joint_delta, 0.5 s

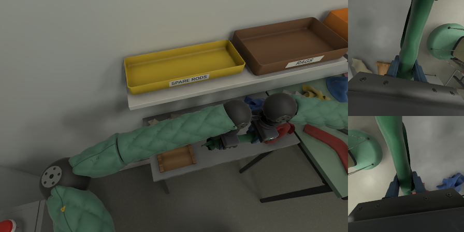R joints 80 46 -73 124 89 -102 -12, 625 -143 131, 0 0 -100, 100 -3 0, 33. L joints 89 31 -84 117 92 -96 -5, 629 -7 132, 0 0 -100, -100 3 0, 33. Torso joints 507. Base. Camera 417 211 748, 52 -9 -85, -21 -98 -3

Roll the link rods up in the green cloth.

R497500501500500499505499 L499501498501500501501499 T550 B500500500
